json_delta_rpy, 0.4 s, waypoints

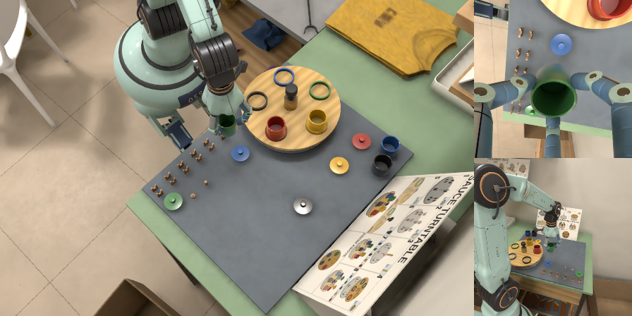R 319 -112 205, 0 0 -100, 96 -27 0, 44, tips 0 -29 147, 26 15 147, -26 15 146. Base. Camera 797 -463 1171, -36 27 -89, 71 70 -7

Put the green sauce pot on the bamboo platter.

{"arm": {"position": {"x": 22.9, "y": 113.0, "z": 11.5}, "rotation": {"roll": 0.1, "pitch": 0.2, "yaw": 3.8}, "grip": 0.21, "thumb": {"thumb_x": 0.0, "thumb_y": 10.9, "thumb_z": -3.8}, "index": {"index_x": -13.8, "index_y": -8.6, "index_z": -5.7}, "middle": {"middle_x": 13.1, "middle_y": -7.5, "middle_z": -5.3}}, "base": {"forward": 0.0, "left": -0.1, "turn_left": 0.0}}
